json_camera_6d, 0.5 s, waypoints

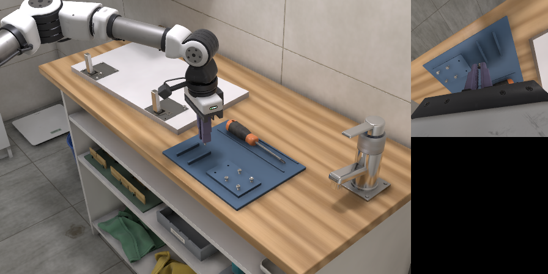R -2 -4 1228, 4 82 57, -42 -50 76, 7. Camera 778, -4 -82 -57
{"arm": {"position": [-0.002, -0.004, 1.228], "rotation": [-0.908, 0.269, -0.320, -0.416, -0.502, 0.758], "gripper": 0.007}}

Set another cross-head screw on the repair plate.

{"arm": {"position": [-0.050, -0.073, 1.329], "rotation": [-0.149, 0.570, -0.808, -0.988, -0.051, 0.145], "gripper": 0.000}}
